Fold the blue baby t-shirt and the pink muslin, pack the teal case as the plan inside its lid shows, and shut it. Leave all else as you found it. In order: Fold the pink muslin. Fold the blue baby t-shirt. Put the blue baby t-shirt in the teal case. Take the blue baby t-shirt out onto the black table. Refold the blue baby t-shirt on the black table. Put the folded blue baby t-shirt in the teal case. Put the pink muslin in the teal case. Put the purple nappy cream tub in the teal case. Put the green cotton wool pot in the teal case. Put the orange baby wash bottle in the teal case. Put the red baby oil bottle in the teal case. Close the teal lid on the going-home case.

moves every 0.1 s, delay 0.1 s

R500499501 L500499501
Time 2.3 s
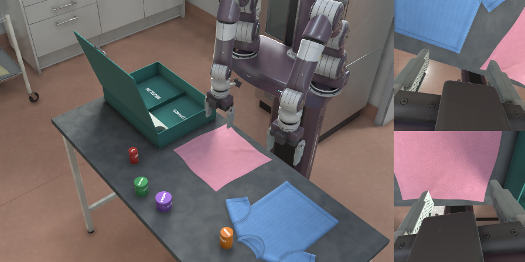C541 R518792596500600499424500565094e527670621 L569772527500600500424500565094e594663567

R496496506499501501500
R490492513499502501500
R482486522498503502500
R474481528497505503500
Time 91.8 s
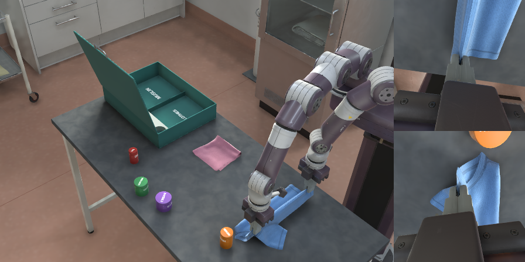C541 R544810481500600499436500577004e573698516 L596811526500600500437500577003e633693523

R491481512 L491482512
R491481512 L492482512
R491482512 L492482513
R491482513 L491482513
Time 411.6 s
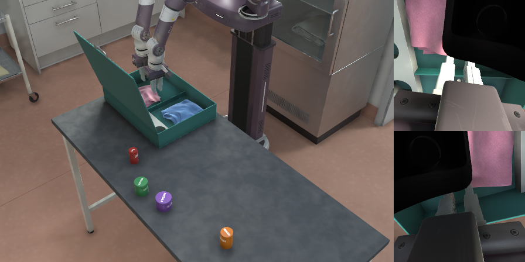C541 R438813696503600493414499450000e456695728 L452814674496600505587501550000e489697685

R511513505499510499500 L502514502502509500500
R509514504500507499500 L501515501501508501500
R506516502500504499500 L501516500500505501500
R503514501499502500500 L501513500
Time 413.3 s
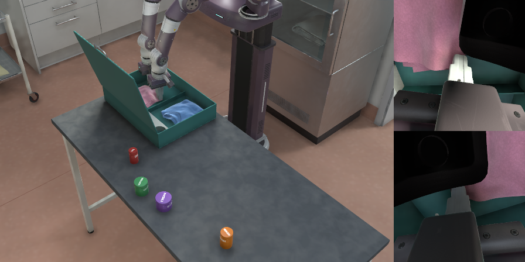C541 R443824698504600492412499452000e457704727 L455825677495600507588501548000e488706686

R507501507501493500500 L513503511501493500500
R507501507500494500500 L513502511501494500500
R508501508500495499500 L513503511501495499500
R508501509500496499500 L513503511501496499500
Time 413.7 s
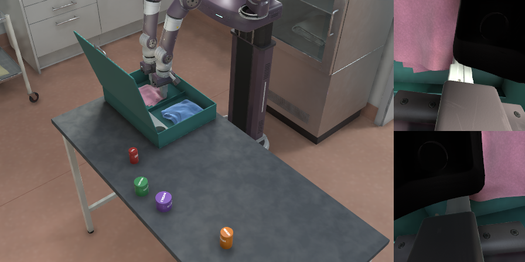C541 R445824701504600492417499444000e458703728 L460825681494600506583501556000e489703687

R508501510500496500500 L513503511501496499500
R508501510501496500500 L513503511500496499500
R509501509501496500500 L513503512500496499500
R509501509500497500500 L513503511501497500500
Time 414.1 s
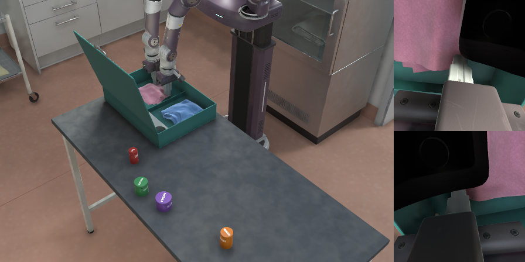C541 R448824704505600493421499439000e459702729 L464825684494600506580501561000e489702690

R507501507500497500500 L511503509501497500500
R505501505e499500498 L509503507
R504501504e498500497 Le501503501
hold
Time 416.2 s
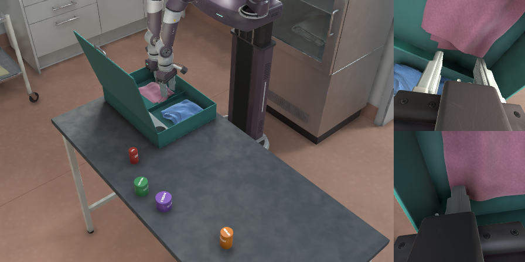C541 R450824706505600493422499437000e459701729 L464818676504600500551498586052e488696687

hold
L500502501
L499506502
L499509503
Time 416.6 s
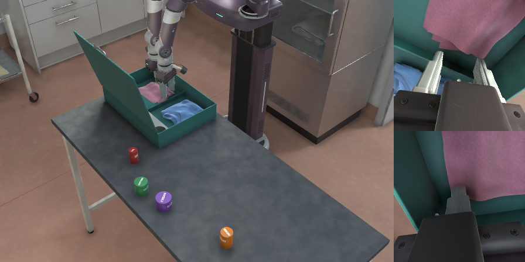C541 R450824706505600493422499437000e459701729 L464819676504600500552498586052e487697687

L499510503
L499511503
L500511502
L500509501
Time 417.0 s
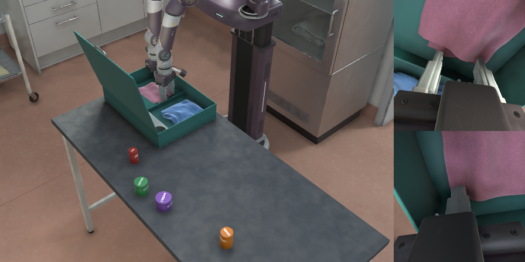C541 R450825706505600493422499437000e459701729 L463824677504600500552498586052e487702687

L500506500
L500502500
hold
hold
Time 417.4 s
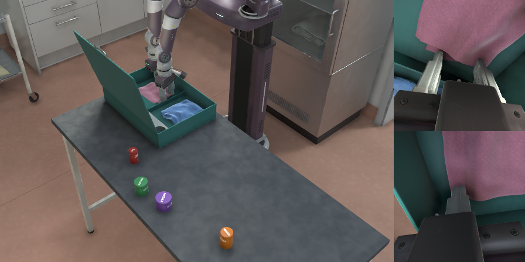C541 R450824706505600493422499437000e459701729 L463826677504600500552498586052e487703687

L500501499499501500505
L499501499499502500509
L499502499499503500500
L499501499500503500505
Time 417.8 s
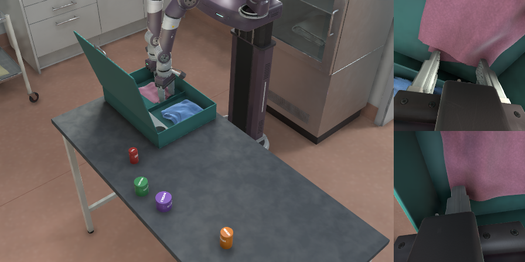C541 R450824706505600493422499437000e459701729 L463826677504600499554498584061e486704687

L499501499500503500500
L499501498499502500504
L499501498499502501500
L499501499499502501505
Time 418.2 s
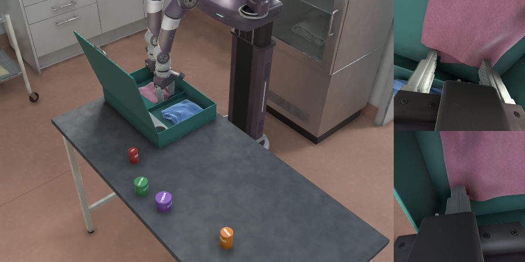C541 R450824706505600493422499437000e459701729 L462826676504600500557498582070e486704687

L499501498499502500500
L499501498499502500504
L498501498499502501500
L498501499500502501505
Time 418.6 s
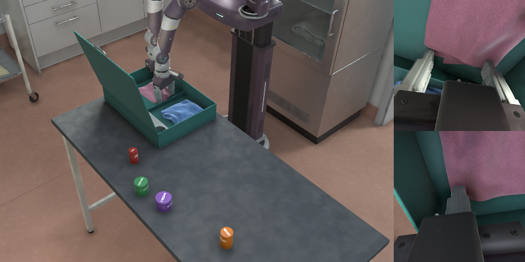C541 R450824706505600493422499437000e459701729 L461826675504600499559498581080e486705687

L499501498
L499501498499502500504
L498501498
L499501499499501500505
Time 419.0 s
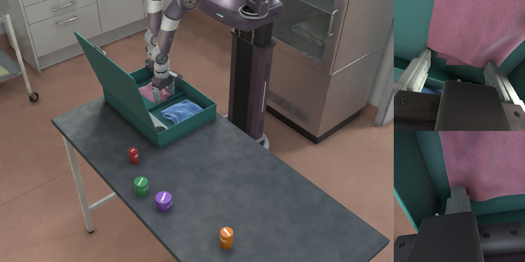C541 R450824706505600493422499437000e459701729 L460826674504600499561498579089e486705686

L499501498499501501500
L499501498
L499501499499501501500
hold
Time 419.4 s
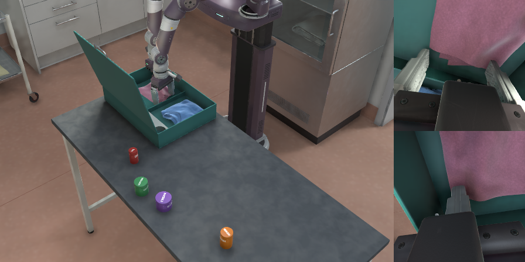C541 R450824706505600493422499437000e459701729 L459826674504600499562498579094e486706686

hold
hold
L501498500499500500500
L501495500500500500494
L502494500
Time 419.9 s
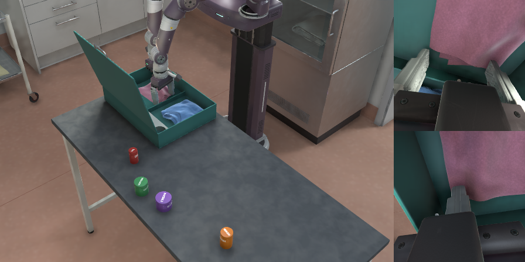C541 R450825706505600493422499437000e459701729 L459825674504600499562498578090e486705686

L503494501500499500488
L505496503500498499500
L505498504501497499490
L505499505501496500500
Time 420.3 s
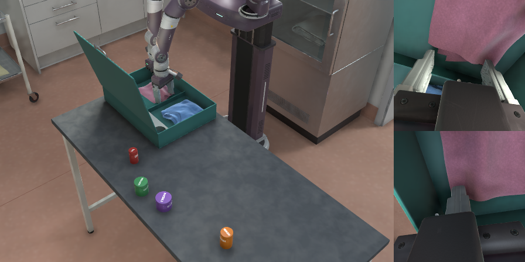C541 R450824706505600493422499437000e459701729 L461824674505600500560497580068e487703686

L505499505501496500489
L505499505501496499500
L505499504500496499496
L504500503500497500500
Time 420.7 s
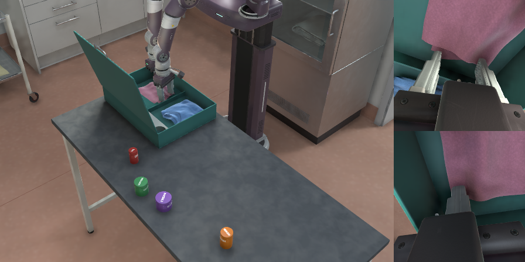C541 R450825706505600493422499437000e459701729 L463823676506600501555496583053e487702687

L503500503500498500500
L503501502
L501502501
L501504501
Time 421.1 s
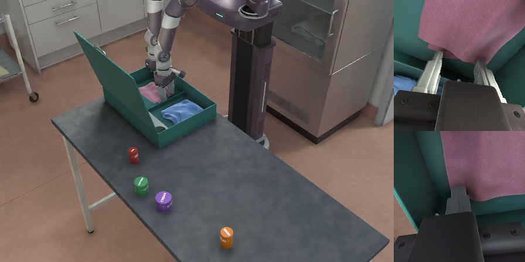C541 R450825706505600493422499437000e459701729 L463824677506600502554496584053e487703687

L500506501
L501505500
L501503500
L501503500
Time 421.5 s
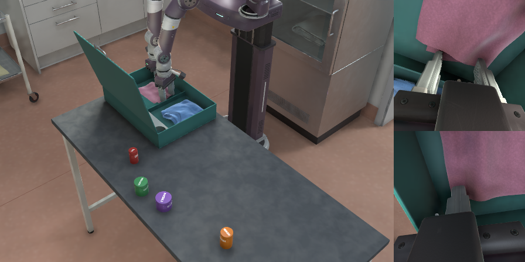C541 R450824706505600493422499437000e459701729 L463826677505600501554496584053e487704687

hold
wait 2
L500503500500501500504
L499503499500502500509
L499503499500502500500
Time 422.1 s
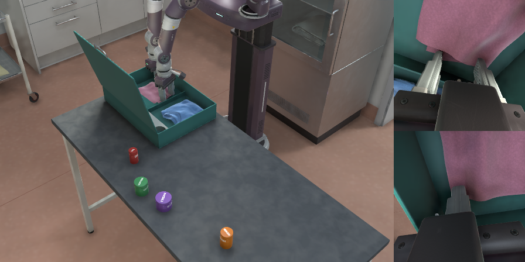C541 R450824706505600493422499437000e459701729 L463826677505600501554496584062e487704687

L499503499500502499505
L499503498500502499500
L499503498500502500505
L499503499500502500500
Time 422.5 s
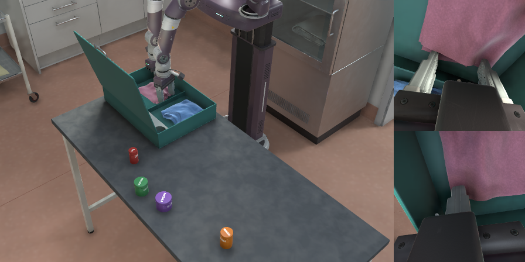C541 R450824706505600493422499437000e459701729 L462826676505600501557497582071e487705686

L500503499500502499500
hold
hold
hold
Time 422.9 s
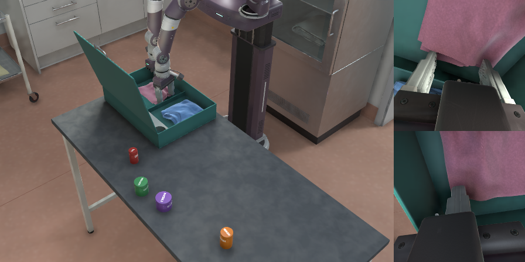C541 R450824706505600493422499437000e459701729 L461826675505600500558497581071e486705686

L500503500500501500504
L499502499500502500509
L499502499500503499500
L499502499500503499505
L499503499
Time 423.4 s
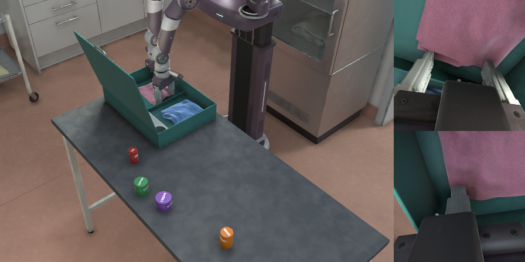C541 R450824706505600493422499437000e459701729 L461826675504600500561497579084e486705686

L499503499500502500505
L499502499500503500500
L499502499500503499504
L499502499
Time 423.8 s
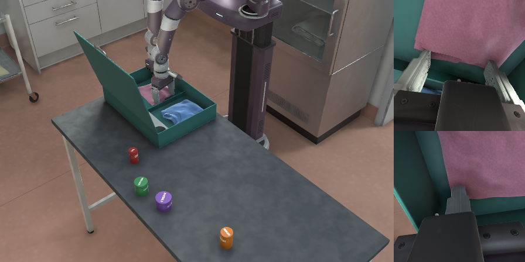C541 R450825706505600493422499437000e459701729 L460826674504600500564498577092e486706686

L499502499500501500500
L500502499500501500500
hold
hold
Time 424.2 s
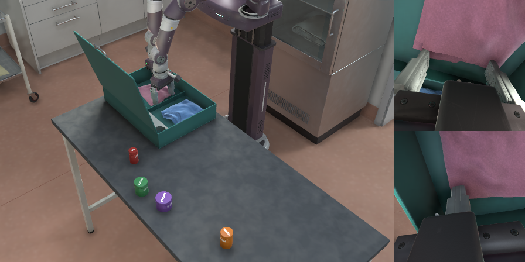C541 R450824706505600493422499437000e459701729 L459826674504600499565498576092e486706686

hold
hold
R501494501 L501496500
R501487501500499499511 L501488500
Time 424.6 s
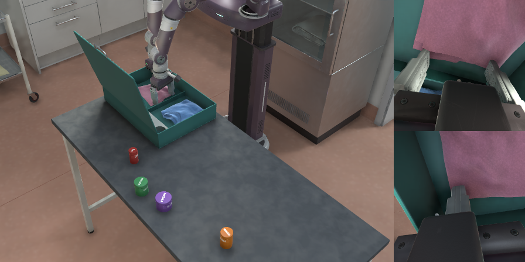C541 R450824706505600493422500437000e459700729 L459825674504600499565498576093e486705686

R498478498 L502479499
R496473497500500500514 L504473499
R494471495 L505470498
R493472495501500500514 L505470497
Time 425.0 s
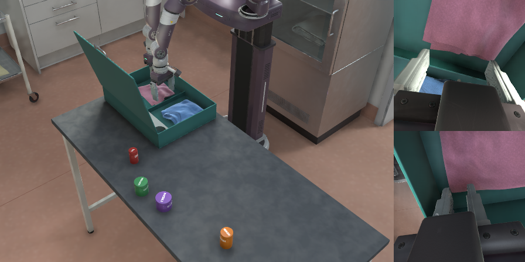C541 R449814705505600493423499437025e459691730 L460815673504600499565498576093e488695686

R492471494 L504471496
R492471493500500500514 L504472496
R492472493 L504472496
R492473494500500500507 L504472496
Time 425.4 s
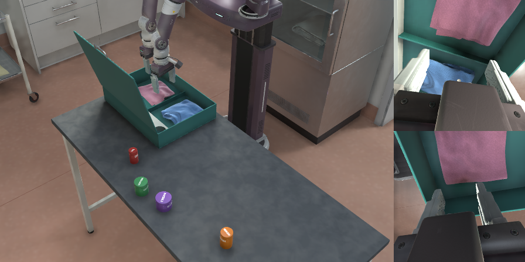C541 R445802702505600493423499436053e459682731 L461803671504600499565498576093e491685686

R494478495 L504478498
R496485497 L503485499
R498492499 L502492499
R500497500
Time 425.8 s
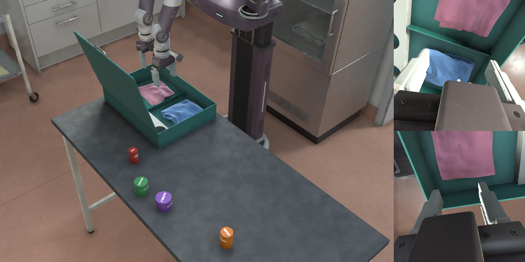C541 R443795700506600493423500436060e460677733 L462797670504600499565498576093e493679686

hold
hold
R497500503500501501500 L501499497500496501500
R493500506500502501500 L502499492500492502500
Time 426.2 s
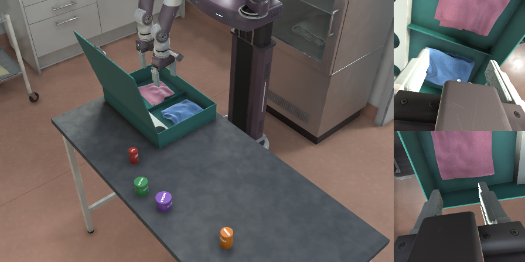C541 R442795700505600493423499437060e459677733 L462797669504600499563498577093e493679685

R488501509500504502500 L502499487500488503500
R485501510500505503500 L502499485500485504500
R484501511500505503500 L502499483499483504500
R484500511500505503500 L503499483499483504500
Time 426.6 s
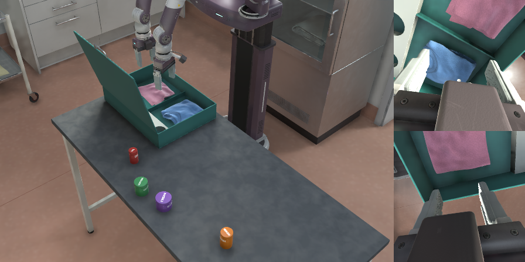C541 R436796704502600493419497442060e456677735 L463797663499600500546501589093e496679681

R484500511500505503500 L503498482499484504500
R484500511499505503500 L503498482499484504497
R484501511499505503500 L502499483499483505500
R484501512500505503500 L502499483499483505500
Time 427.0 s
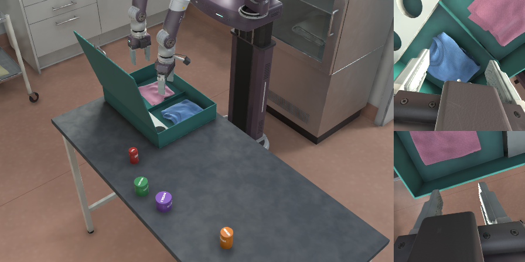C541 R429796709497600492415493448060e453678738 L464796655493600498523504597090e498679677

R484501512500505503500 L502499482500483504500
R483500511500505504500 L503498482500483504500
R484500511500505504500 L503499483499484504500
R484500511500505503500 L503498482499484504500
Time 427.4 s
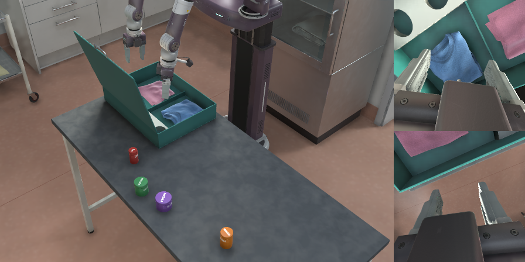C541 R422797713492599492412489454060e450678741 L464796648488599495498505600090e501679673

R484501512500505503500 L503499482499483504497
R483501512500505503500 L502498482499483505500
R483500511500505503500 L502498482499483505500
R484500511500505503500 L503498482499484504500
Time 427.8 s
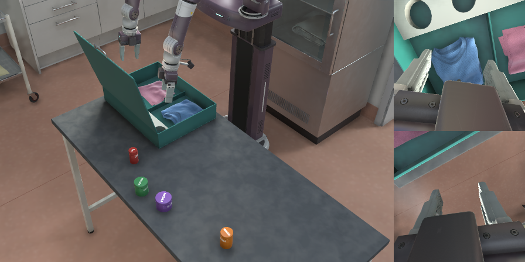C541 R414797718488599492409486461060e447679744 L465796640484598490473505596087e503679669

R484500512500505503500 L503499482499484504500
R484500512500505503500 L504499482499483504500
R484500511500505503500 L503499482499483504500
R484501511500505504500 L503498482499483504500
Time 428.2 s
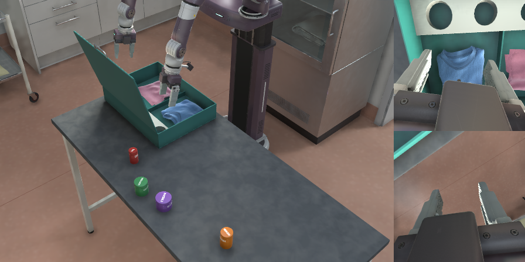C541 R407798722484598493407482468060e444680747 L466796632481597485450504587087e505681666

R483501512500505504500 L504498482499483504500
R484500511499505503500 L504498483499484504500
R488500510500504502500 L503499486499487504500
R491499507500503502500 L502499491500491503500
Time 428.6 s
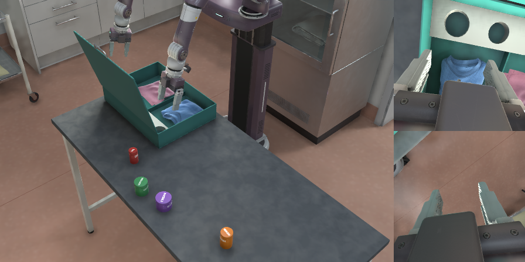C541 R401798726479598494406478474060e442682750 L467796625480596480432501573087e507682664

L502499496
hold
L501499500
hold
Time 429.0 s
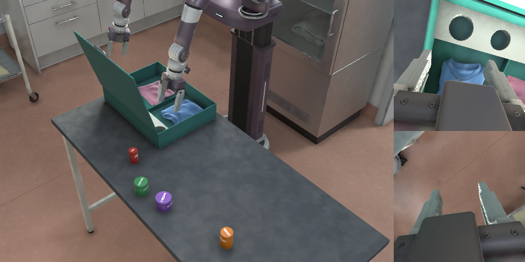C541 R399798727478597494406477476060e441682750 L468796623479596479429500570087e507682663

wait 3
Re500502500 L501498501e500501501
Re501502501 Le500502502
Re501502501 Le501503502
Re501502501 Le501503502
